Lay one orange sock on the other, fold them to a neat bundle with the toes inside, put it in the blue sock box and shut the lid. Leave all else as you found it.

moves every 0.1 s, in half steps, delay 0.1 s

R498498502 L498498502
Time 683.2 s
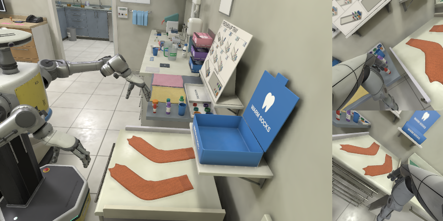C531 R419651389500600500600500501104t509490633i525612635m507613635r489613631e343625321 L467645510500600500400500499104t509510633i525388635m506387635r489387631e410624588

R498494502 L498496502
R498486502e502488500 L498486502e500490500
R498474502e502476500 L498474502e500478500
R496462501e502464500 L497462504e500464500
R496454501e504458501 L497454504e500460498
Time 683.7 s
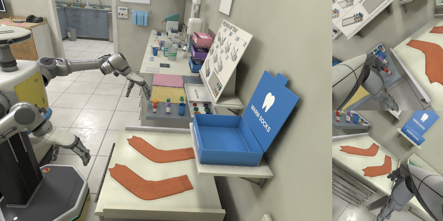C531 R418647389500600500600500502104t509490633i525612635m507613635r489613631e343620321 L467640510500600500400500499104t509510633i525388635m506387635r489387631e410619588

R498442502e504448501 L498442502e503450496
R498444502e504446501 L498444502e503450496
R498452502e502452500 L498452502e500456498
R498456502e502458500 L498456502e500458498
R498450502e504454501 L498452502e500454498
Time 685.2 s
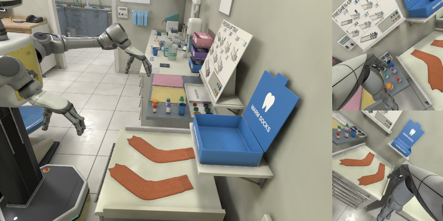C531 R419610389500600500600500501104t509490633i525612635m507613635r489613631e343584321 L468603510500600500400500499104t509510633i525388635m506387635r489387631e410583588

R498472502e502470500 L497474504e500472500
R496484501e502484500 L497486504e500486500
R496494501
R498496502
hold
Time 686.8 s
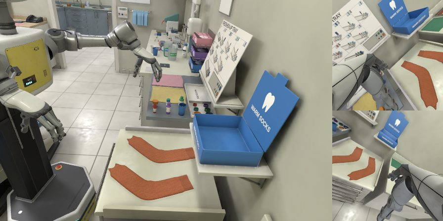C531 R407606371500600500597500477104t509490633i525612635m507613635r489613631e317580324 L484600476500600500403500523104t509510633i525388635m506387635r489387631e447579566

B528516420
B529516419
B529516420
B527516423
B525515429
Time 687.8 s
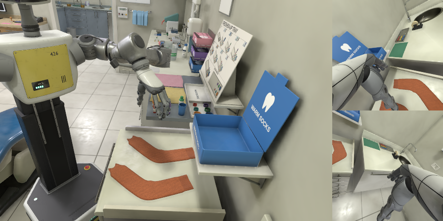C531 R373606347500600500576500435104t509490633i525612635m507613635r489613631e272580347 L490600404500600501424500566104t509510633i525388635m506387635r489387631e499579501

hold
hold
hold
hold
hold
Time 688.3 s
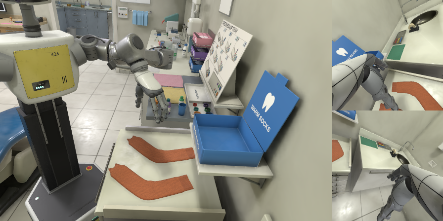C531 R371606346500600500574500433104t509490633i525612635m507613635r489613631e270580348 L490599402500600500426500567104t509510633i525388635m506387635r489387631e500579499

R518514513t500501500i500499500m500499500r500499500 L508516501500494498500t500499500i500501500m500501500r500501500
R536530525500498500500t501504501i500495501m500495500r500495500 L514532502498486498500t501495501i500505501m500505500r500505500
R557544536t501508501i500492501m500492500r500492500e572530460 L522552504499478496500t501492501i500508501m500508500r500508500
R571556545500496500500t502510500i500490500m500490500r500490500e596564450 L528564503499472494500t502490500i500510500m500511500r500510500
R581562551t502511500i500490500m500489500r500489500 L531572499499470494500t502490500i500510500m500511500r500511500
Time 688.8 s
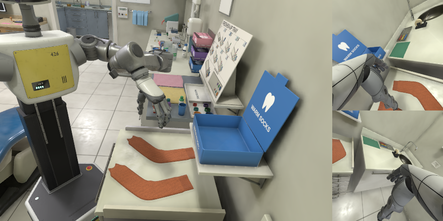C531 R382615352499600500575501434090t510498634i525604636m506605635r489605631e284585341 L494609402503600500417502555090t510502634i525396636m506395635r489395631e500584498

R581562551500496498500t502509500i500491499m500489500r500489500 L531572499497470493500t502490500i500510500m500511500r500511500
R581562551498496498500t502509500i500491500m500489500r500489500 L528570501497470491500t502490500i500510500m500511500r500511500
R578564552498494500500t502510500i500490500m500489500r500489500 L528572503497470491500t502490500i500510500m500511500r500511500
R578562552t502511500i500489500m500489500r500489500e608578500 L528572501497470493500t502489500i500510500m500511500r500511500e491538482
R578564552500496498500t502510500i500489500m500489500r500489500e602578512 L530572501497470493500t502490500i500510500m500511500r500511500
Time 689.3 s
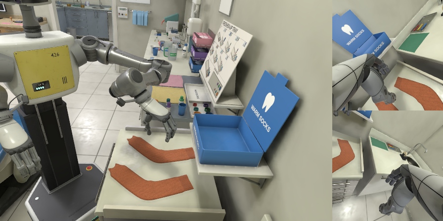C531 R403632365499600500578501437059t512513634i525588636m506588635r489588631e313604335 L502629401509600500405508531058t513487634i525412636m506413635r489412631e498596494

R581564551500496498500t502510500i500490500m500493500r500495500 L530572501499470492500t502490500i500510500m500505500r500506500
R579566550500496498500t501508500i500495500m500495500r500495500 L528572501499470492500t500498500i500505500m500505500r500505500
R579564548500496498500t500502500i500496500m500496500r500496500 L529570499497470493500t500498500i500504500m500504500r500504500
R579564548t500502500e580558532 L529570499497470493500t500501500m500501500
R579564548498496498500t500506499i500494499e577556538 L529572499499470492500t501491499i500507499m500502500e479536470
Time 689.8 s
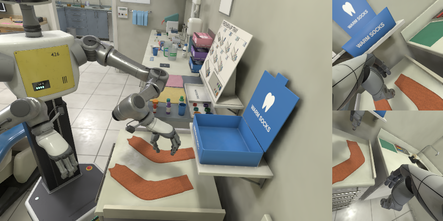C531 R425650377499600500580501440040t514522634i525578636m506578635r489579631e337620341 L511648401514599502401514504042t514479634i525422636m506421635r489421631e493607489

R579566550t500500501i500499500e572552541 L531570499499470492500t500499500i500501500e477534468
R577564548500496498500t500500501i500501500e567544544 L531570499497470491500t500499500i500501500m500501500e473536467
R575564550500496498500t500498500e563542545 L531570499497470493500t500502501i500497500e471536467
R566560552500496498500e560534543 L533566500496476497500e475530469
R555556558e559512533 L536558500498484502500e482522477
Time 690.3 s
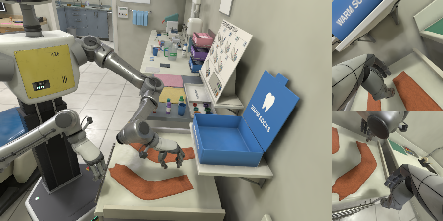C531 R445666390499600500582501443037t514524634i525578635m506578635r489578631e356631352 L520666400518598505404518478038t514477634i525423635m506422635r489422631e487615481

R542550562e558500526 L542550501497490506500
R533546565e559490522 L546544504496496510500
R527544566e561482523 L546540504494500511500
R523540565e561478523 L546538504494500511500
R517536554e551478519 L536534502494500511500
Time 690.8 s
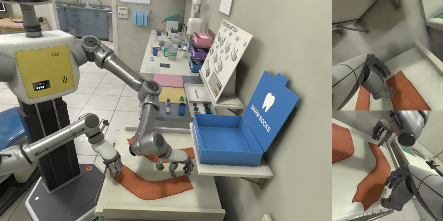C531 R454679407500600500582500443038t514524634i525578635m506578635r489578631e372628358 L531679400509600503404510473039t514477635i525422635m506422635r489422631e485618479

R512534539e542480515 L520532499494500511500
R508530526e531484511 L508528499496502511500
R505528517e518496511 L502526500496502510500
R500516510 L500514502497500506500
hold
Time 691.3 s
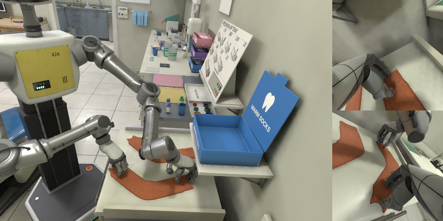C531 R457687414500600500582500443038t514524634i525578635m506578635r489578631e379625361 L534687400500600500404500473039t514477635i525422635m506422635r489422631e484619478

hold
R498498500
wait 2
L496496499
R496496499
hold
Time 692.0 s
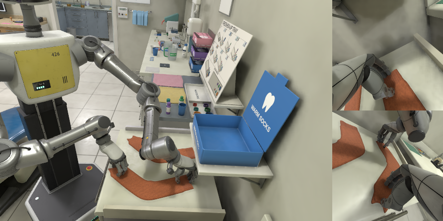C531 R457687414500600500582500443038t514524634i525578635m506578635r489578631e379625361 L534687400500600500404500473039t514477635i525422635m506422635r489422631e484619478

L496496501
hold
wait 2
R498500502 L498500502
R498502502498500498500 L498502502
R498504502496500497500 L498504502
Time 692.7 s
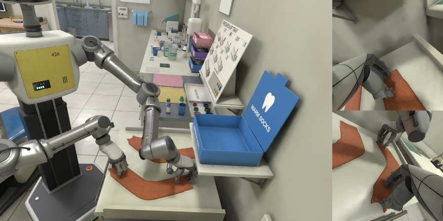C531 R457687413500600500582500443038t514524634i525578635m506578635r489578631e379625361 L534687400500600500404500473039t514477635i525422635m506422635r489422631e484620478

R498506502 L498504500
R498506500 L496506499
R498506500 L496506501
L498506502
R498506500t500500501 Lt500500499m500501500
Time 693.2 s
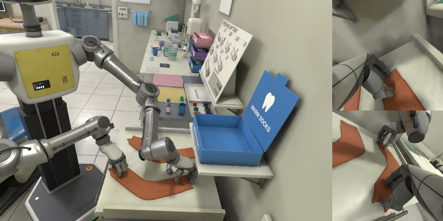C531 R457688414501600498582498443038t514524634i525578635m506578635r489578631e379625362 L534688400500600500404500473038t514476634i525422635m506422635r489422631e483620478

hold
R498504500
Rt500502500i500497500m500497500r500496500 L496506501t501496500i500503500m500503500r500504500
R500504498t501505500i500495500m500495500r500495500 L494506501i500504500m500504500r500505500
R503504496r500495500 L492506501m500504500r500505500
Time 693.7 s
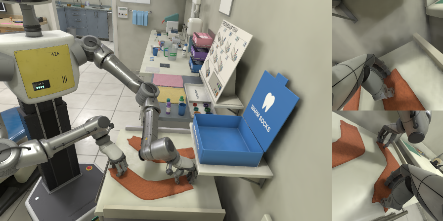C531 R457688414501600499582498443035t514525634i525576635m506576635r489575631e379625362 L534688400501600500404501473034t515474634i525423635m506425635r489425631e483620478

R505504495t501505500i500495500m500495500r500495500 L492506501t501497500i500504500m500504500r500505500
R505502495t501505500i500495500m500495500r500495500 L490506500t500497500i500504500m500504500r500505500
R505504495t501505500i500495500m500495500r500495500 L490506500i500504500m500504500r500505500
R503504494t501505500i500495500m500495500r500495500 L490506500t500497500i500504500m500504500r500505500
R503504494t501505500i500495500m500495500r500495500 L490506500i500504500m500504500r500505500
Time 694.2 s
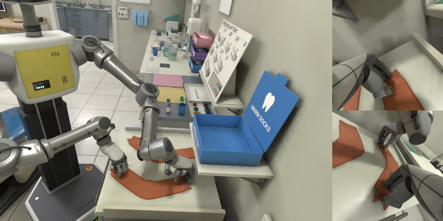C531 R458688413501600499582498443021t515531635i525568635m506568635r489568631e380625362 L532688400501600500404501472025t515470634i525428635m506430635r489432631e483621478

R503504494t501506500i500495500m500495500r500495500 L490506498t500497500i500504500m500504500r500505500
R505504497t501506500i500495500m500495500r500495500 L490506498i500504500m500504500r500505500
R505506497t501506500i500495500m500495500r500495500 L490506500t500497500i500504500m500504500r500505500
R503506494t501506500i500495500m500495500r500495500 L490506500t500497501i500504501m500504501r500505500
R503504494t501506500i500495500m500495500r500495500 L492506501i500504501m500504501r500505500
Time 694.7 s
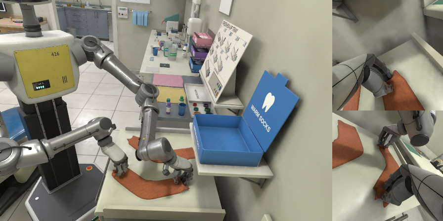C531 R460688412501600499582498443007t516537635i525561635m506561635r489560632e380624362 L530688399501600500404501473014t516465634i525434635m506436635r489440631e483621478

R503504494t501507500i500495500m500495500r500495500 L492506501t500497500i500505500m500504500r500505500
R503504496t501507500i500495500m500495500r500494500 L492506501t501495500i500507500m500505500r500505500
Rt501506499i500495499m500494499r500494500 Lt501495500i500507500m500505500r500506500
R500506498t501503499i500494499m500494500 Li500506500m500505500
Rt502513496i499494498m500497498 Lt501495500i500507499m500505500
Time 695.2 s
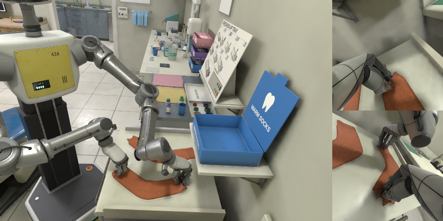C531 R460687411501600499582498443000t517540636i525555636m507555636r489552632e380624362 L530687399501600500404501473002t517460635i525442636m506443636r489448632e483621478

Rt504528490i497488495m499494496 Lt501494500i500507499m500506500
Rt506541481i495482491m499491494 Lm500506500
Rt506543478i494479489m499489494 Lt501490497i499506498m500503498
Rt506541478 Lt503474490i496514494m499508495
Rt505540478 Lt505461481i494521490m499512493
Rt505539479 Lt506458478i493523488m499514493
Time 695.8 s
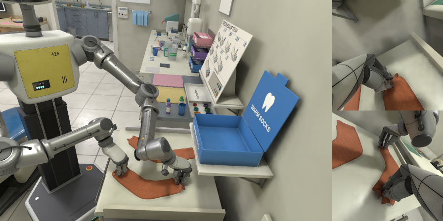C531 R461688411501600499582498443000t517544635i526555636m506555635r489551632e380624362 L529688399500600500404500473000t517459635i526446636m506446635r489449632e483621478

Rt505539479 L498506502t506458479
Rt505539479 Lt506459479
Rt505539479 Lt506459479
Rt505539479 Lt505459479
R498504500500500500500t505539479 Lt505459479
Rt505539479 Lt505460479
Rt505539479 Lt505460479
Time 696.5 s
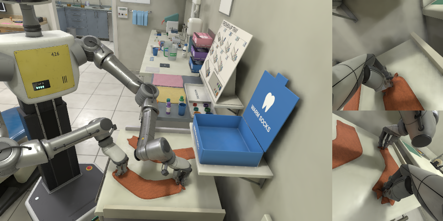C531 R460688411502600499582498443000t517545635i526555636m506555635r489551632e380624362 L529688399500600500404500473000t517458635i526446636m504448635r489449631e483621478

Rt505539479 Lt505460479
Rt505539479 Lt505460479
R498502500t505539479 L497504504t505460479
R495484507498500498500t505539479 L494484509501500496500t505460479
R489460514497500495500t505539479e522460492 L489460516503500494500t505460479
R485434526495500493500t505538479e530446489 L485434526504500490500t505460479
R482418533493500493500t505538479e537440496 L482418533504500489500t505460479
R487420551495502493500t505538479e558426514 L486420544504502489500t505460479
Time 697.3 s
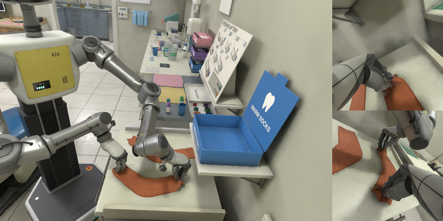C531 R459678414506600497582493443000t518546635i526555636m506555635r489551632e385615360 L528679402505600501404505473000t517458635i526446636m504449635r489450631e487618485

R495432566495504493500t505538479e580408532 L493432554504504490500t505460479
R504458582496506497500t505538479e593412561 L501458563503506496500t505460479
R513480590498508500500t505538480e593424583 L508480568502508498500t505460479
R519498591500508502500t505538480e580450591 L514498573502508500500t505460479
R519508587502508502500t505538480e563472590 L518510572500508502500t505460479
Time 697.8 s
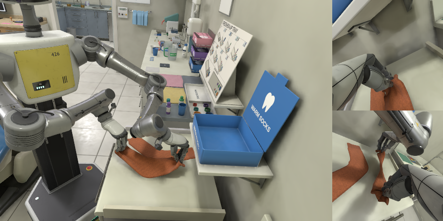C531 R460667433510599493579488439000t518546635i526555636m506555635r489551632e407596376 L528667417511599503403512478000t517458635i526446636m504449635r489450631e493614502

R519518578503506505500t505538480e548488584 L519518566499506504500t505460479
R521524569t505538479e534504573 L520524560499502506500t505460479
R524530561503500505500t505538479e520530562 L522530559499500506500t505460479
R525536557505500505500t505538479e509546552 L524534559499500506500t505460479
R525538557505500505500t505538479e507546554 L526536559499500506500t505460479
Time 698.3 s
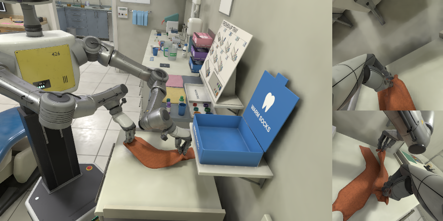C531 R466673452505600495577493437000t518546635i526555636m506555635r489551632e415599395 L534674434507600501402507481000t517458635i526446636m504449635r489450631e494614518

R525536557506500503500t505538479 L527536557499500506500t505460479
R520534550506500503500t505538479 L522534550499500506500t505460479
R516532539t505538479 L515530541499500506500t505460479
R509530528504500503500t505538479 L509528530499500504500t505460479
R504526521t505538479 L504526521499500504500t505460479
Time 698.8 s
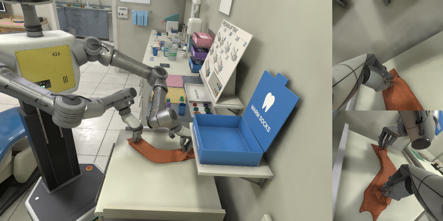C531 R472683465501600498577498436000t518546635i526555636m506555635r489551632e417606407 L540683447501600500402501481000t517458635i526446636m504449635r489450631e493615528

R500516510504498501500t505538479 L502516513t505460479
Rt505538479 L499504506t505460479
Rt505538479 Lt505460479
Rt505538479 Lt505460479
Rt505538479 Lt505460479
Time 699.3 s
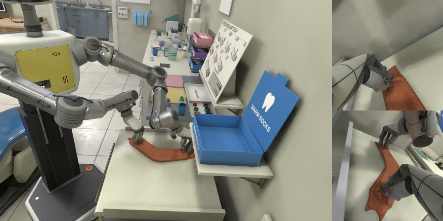C531 R473686467500600500577500437000t518546635i526555636m506555635r489551632e416608408 L540686449500600500402500481000t517458635i526446636m504449635r489450631e492616529

Rt505538479 Lt505460479
Rt505538479 Lt505460479
Rt505537480i493479490 L498498500t505460479m502510494r500499500
R496498501t503525487i496488494m500496496r500507501 L500498500t503471486i495514493m502505496r500495500
Rt498497498i499509500m501513500r500518501 L504498501t500496496i499495499m503489500r500484502
R494498501t496475500i499523500m500522500r500528500 L506498501t497516499i500480500m503476501r500475501
R494498501t495470500i499523500m500525500r500521500 L506498501t497521500i503481500m502480501r500476501
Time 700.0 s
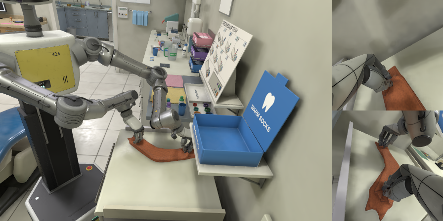C531 R472686467500600500577500437005t517543633i526563636m507566635r489567632e416608408 L542686449500600500402500481002t517457633i524439635m506439634r489436633e492616529

Rt496473500i498521499m500517500r500510499 L504496501t496522501i502480499m501483500r500487499
R494498501t498489499i499510499m500508500r500507499 L504496501t498510500i501492499m500492500r500494499
Rt500498500 L504496503t500502500
R494498501i500500501 L506498503e503494496
R494498499i500499500r500502500 L506498503
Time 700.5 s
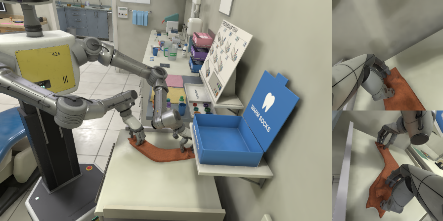C531 R471686467500600500577500437048t513518634i525583635m506583635r489582631e416608408 L543686450500600500402500481039t514477634i525422635m506422635r489422631e493615529

R494498501 L506496501
R494498501 L504496501
R494498501 L504496501
R494498499 L502498502
hold
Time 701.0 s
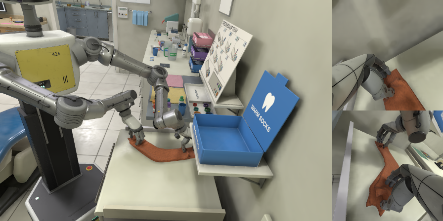C531 R471686468500600500577500437047t513519634i525582635m506583635r489583631e416608408 L545686450500600500402500481039t514477634i525422635m506422635r489422631e493615529

hold
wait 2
R499498504496502497500
R500502510492502490500
R502504513490500490500
R501504508
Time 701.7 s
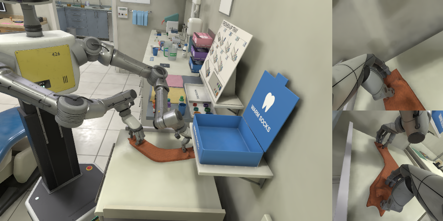C531 R471687469504600497577495436047t513519634i525582635m506583635r489583631e417608412 L545686450500600500402500481039t514477634i525422635m506422635r489422631e493615529

R500504500498500498500
R498506500
R496506499
hold
hold
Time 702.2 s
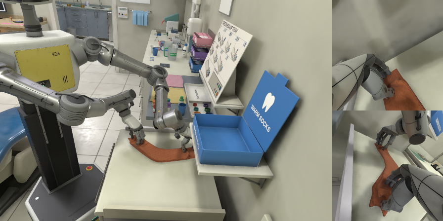C531 R471687469505600495577493436047t513519634i525582635m506583635r489583631e417608413 L545686450500600500402500481039t514477634i525422635m506422635r489422631e493615529

hold
R498504498i500498500m500497500r500497500
R501504496i500496500m500495500r500495500
R503506494
R503504494i500496500m500495500r500495500
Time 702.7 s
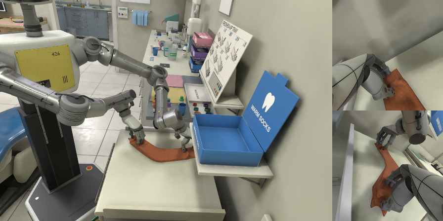C531 R472687469505600496577494436046t513517634i525580635m506580635r489580631e417608412 L545686450500600500402500481039t514477634i525422635m506422635r489422631e493615529

R503504494t500501500i500496500m500495500r500495500
R503504494t500501500m500495500r500495500
R503504492i500497500m500495500r500495500
R503504492i500496500m500495500r500495500
R503504492m500495500r500495500
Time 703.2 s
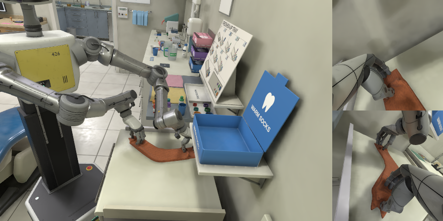C531 R473687468505600496577494436042t513515634i524574635m506573635r489572631e417608412 L545686450500600500402500481039t514477634i525422635m506422635r489422631e493615529

R503502492i500497500m500495500r500495500
R503504492i500497500m500495500r500495500
R503504494i500497501m500495500r500495500
R503504494i500497501m500495500r500495500
R503504492i500497500m500495500r500495500
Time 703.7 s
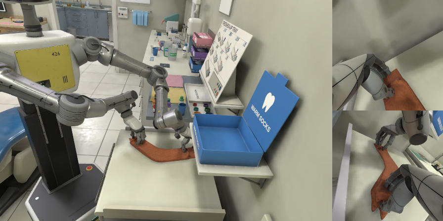C531 R474687467505600496577494436036t513515634i524568635m506566635r489565631e417607411 L545686450500600500402500481039t514477634i525422635m506422635r489422631e493615529

R505504493i501495500m500495500r500495500
R505504493i501495500m500495500r500495500
R503504494m500495500r500495500
R503502494i500496500m500495500r500495500
Ri500496500m500495500r500495500
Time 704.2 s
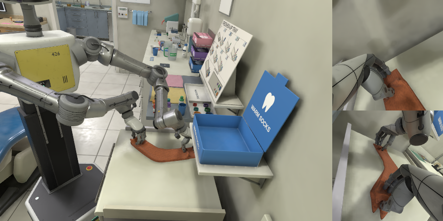C531 R476687466505600496577494436028t513515634i525561635m506559635r489557631e417607411 L545686450500600500402500481039t514477634i525422635m506422635r489422631e493615529

R501504496i500496500m500495500r500495500
Ri500496500m500495500
Ri500496500m500496500
Ri500496500
Ri500497500
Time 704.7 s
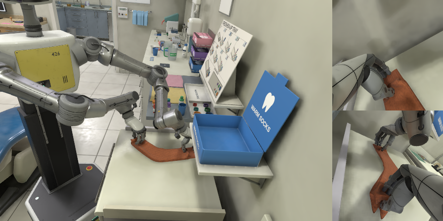C531 R476687465505600495577493436020t513516634i525554635m506552635r489551632e417607411 L545686450500600500402500481039t514477634i525422635m506422635r489422631e493615529

Rt502520498i499495498m500496498
Rt504535492i497488494m499492496
Rt505545486i495482491m499489494
Rt504536486i495484492
Rt504535486
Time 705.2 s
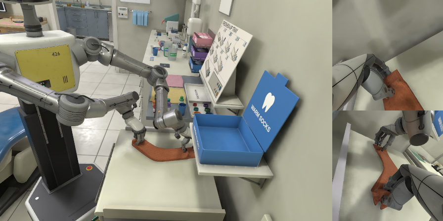C531 R476688465505600495577493436002t515531633i524548633m505549634r489551631e417607411 L545686450500600500402500481039t514477634i525422635m506422635r489422631e493615529

Rt504536486i495483491
Rt504537485
R496500497t504537485 L498496500
R501486492502498500500t504537485 L498480500
R511466486504496503500t504537484 L498460502
R518444479503492505500t504537484 L497440516
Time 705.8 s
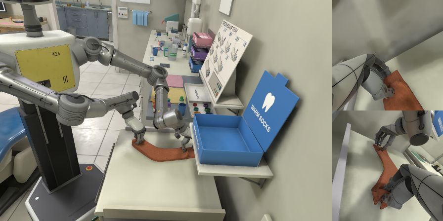C531 R477686464505600496577494437001t516532634i524548634m505550635r489551631e417605409 L545684450500600500402500481039t514477634i525422635m506422635r489422631e493613530

R523434475503490505500t504537484 L495430538
R531436471504486503500t504537484 L495432564e503448563
R538444468500480498500t504537484 L496444583
R540460466499476494500t504537484 L496450591
R542474469497476491500t504537484e493484468 L496450591
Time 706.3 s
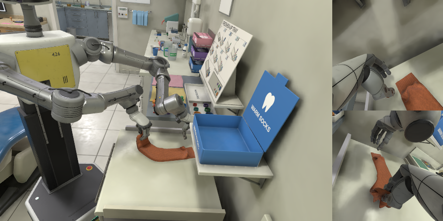C531 R485671457504600498585496448001t516532634i524548634m505550635r489551631e418594399 L545669464500600500402500481039t514477634i525422635m506422635r489422631e493601547

R542484469496476489500t504537484e492496474 L495452588
R544488467494476487500t504537484 L495452584
R544504471496480489500t504537484 L496460570
R545520473496486489500t504537484 L497468554
R540536481498492489500t504537484 L497482530500500500500
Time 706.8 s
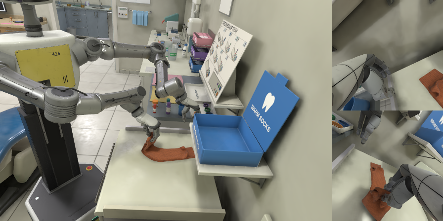C531 R498669449512599495593487466001t516532634i524549634m505550635r489551631e416593395 L544658485500600500402500481039t514477634i525422635m506422635r489422631e488586564

R537544486497496491500t504537484
R530546489497500493500t504537484i495482490
R526540492499500494500t504536485 L498498500
R513526494t503531489i497488494m501494496r500503500
R502510498501500496500t501515497i500506501m501507499r500512501
